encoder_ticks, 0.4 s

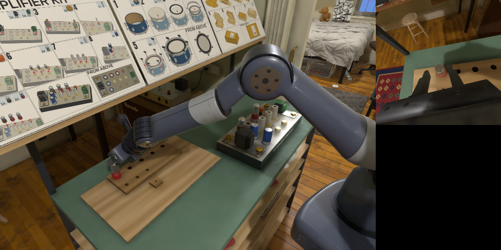R joints -44 63 56 -37 23 -131, 633 473 122, 64 28 -71, 41 -91 0, 44. Torso joints 542. Base. Camera -27 611 647, 71 -46 -54, -56 -83 -2
1552,2765,2680,1623,2309,561,44,542,0,0,2048

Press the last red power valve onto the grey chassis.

1557,2811,2644,1612,2297,571,44,542,0,0,2048
